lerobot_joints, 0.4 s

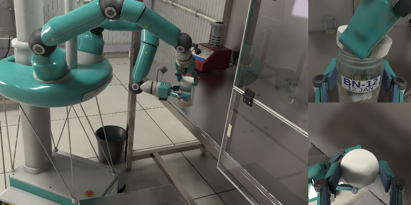R joints -16 56 72 16 47 -80, 594 69 875, 4 55 -84, 100 -9 -1, 64. L joints -16 76 112 -151 101 -16, 603 79 814, 97 23 0, 23 -97 0, 66. Torso joints 491. Camera 911 -1287 1414, -29 86 -43, 93 36 9
{"right_j1.pos": -16.1, "right_j2.pos": 56.1, "right_j3.pos": 71.7, "right_j4.pos": 16.2, "right_j5.pos": 47.1, "right_j6.pos": -79.8, "right_grip.pos": 67, "left_j1.pos": -16.5, "left_j2.pos": 76.2, "left_j3.pos": 111.7, "left_j4.pos": -150.6, "left_j5.pos": 101.5, "left_j6.pos": -15.7, "left_grip.pos": 69, "t1.pos": 490.7}

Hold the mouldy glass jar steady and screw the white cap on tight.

{"right_j1.pos": -18.2, "right_j2.pos": 57.6, "right_j3.pos": 69.1, "right_j4.pos": 10.7, "right_j5.pos": 48.6, "right_j6.pos": -74.0, "right_grip.pos": 62, "left_j1.pos": -16.5, "left_j2.pos": 76.2, "left_j3.pos": 111.8, "left_j4.pos": -150.6, "left_j5.pos": 101.4, "left_j6.pos": -15.7, "left_grip.pos": 47, "t1.pos": 490.7}
